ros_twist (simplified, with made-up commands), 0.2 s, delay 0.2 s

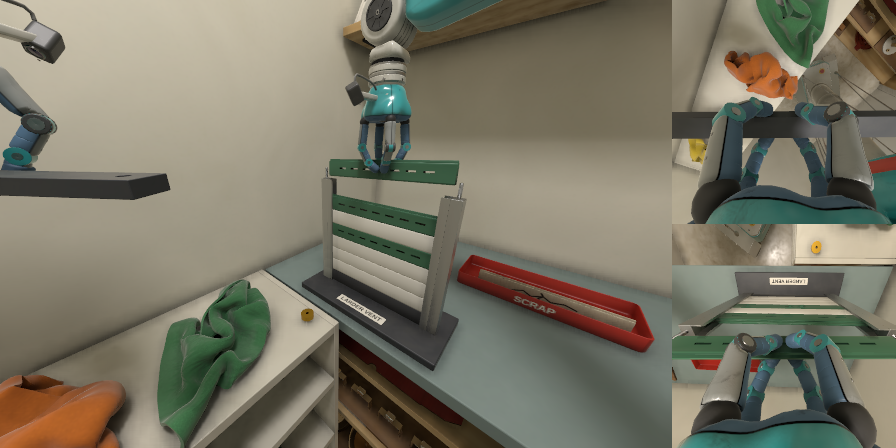R 564 -188 315, -4 -1 -100, 99 -15 -4, 11, tips 0 -12 122, 12 0 122, 0 13 122, -13 0 122. L 383 217 338, 0 -1 -100, 44 -90 1, 37, tips 0 25 122, 25 0 122, 0 -25 122, -24 0 122. Base. Head -12 21. Camera 168 -19 364, 91 -19 -36, -20 -98 0

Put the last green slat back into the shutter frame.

right_twist: {linear: {x: 0.000, y: -0.003, z: -0.030}, angular: {x: 0.02, y: 0.00, z: 0.00}}
right_gripper: {position: 0.000}
right_thumb: {thumb_x: 0.000, thumb_y: 0.000, thumb_z: 0.000}
right_index: {index_x: 0.000, index_y: 0.000, index_z: -0.005}
right_middle: {middle_x: 0.000, middle_y: 0.000, middle_z: 0.000}
right_ring: {ring_x: 0.000, ring_y: 0.000, ring_z: 0.000}
left_twist: {linear: {x: 0.000, y: 0.000, z: 0.000}, angular: {x: 0.00, y: 0.00, z: 0.00}}
left_gripper: {position: 0.022}
left_thumb: {thumb_x: 0.000, thumb_y: 0.000, thumb_z: 0.000}
left_index: {index_x: 0.000, index_y: 0.000, index_z: 0.000}
left_middle: {middle_x: 0.000, middle_y: 0.000, middle_z: 0.000}
left_ring: {ring_x: 0.000, ring_y: 0.000, ring_z: 0.000}
cmd_vel: {linear: {x: 0.000, y: 0.000}, angular: {z: 0.00}}
head: {pan: 0.00, tilt: 0.00}
